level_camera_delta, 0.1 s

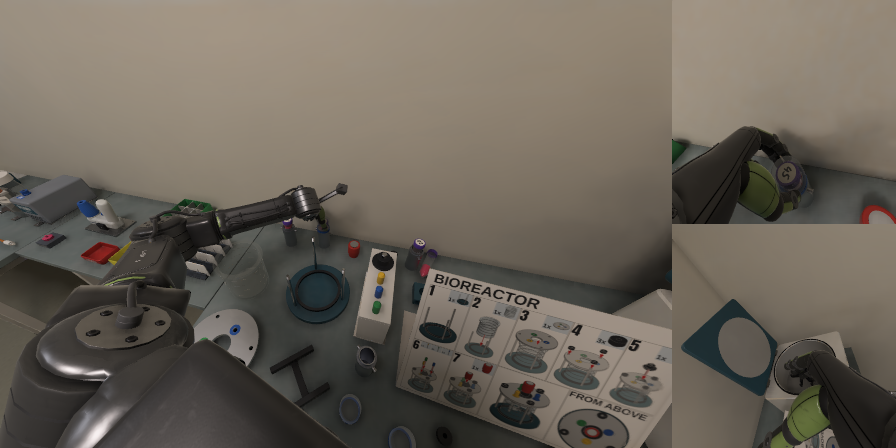R 491 120 21, 24 48 84, 93 15 -35, 96, tips 15 -12 123, 21 106 124, 4 106 125, -13 107 122, -28 104 102. L -47 520 558, 26 96 11, 36 1 -93, 36, tips 15 -20 124, 24 -71 125, 6 -71 124, -10 -43 56, -22 -42 51. Base. Head 30 44. Camera 1433, 0 69 73, 100 0 0

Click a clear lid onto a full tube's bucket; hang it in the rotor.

R500500502499501500500 L499510497498500502485t502472493i498513497m499512497r500500500l500500500 B500500500
